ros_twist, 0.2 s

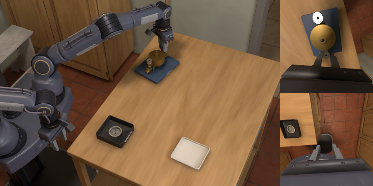R 364 -129 238, 0 0 -100, 0 -100 0, 40. L 420 633 101, 0 0 -100, -87 49 0, 24. Base. Camera 1070 -698 1408, -35 57 -74, 89 46 -6

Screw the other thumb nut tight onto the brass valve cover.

right_twist: {linear: {x: 0.000, y: 0.000, z: 0.000}, angular: {x: 0.00, y: 0.00, z: 0.00}}
right_gripper: {position: 0.040}
left_twist: {linear: {x: -0.002, y: 0.000, z: -0.002}, angular: {x: -0.01, y: 0.00, z: -2.05}}
left_gripper: {position: 0.000}
cmd_vel: {linear: {x: 0.000, y: 0.000}, angular: {z: 0.00}}
